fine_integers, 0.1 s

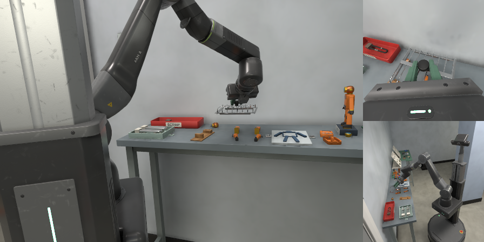R 396 -547 925, 84 -13 -53, -14 -99 1, 27. Base. Camera -561 -142 1064, 97 -17 -20, -18 -98 -7
39616,-54673,92536,26731,-1883,14852,2678,0,0,0

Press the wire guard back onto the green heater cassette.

41281,-48364,92773,26789,-1832,14873,1404,6,-3,3
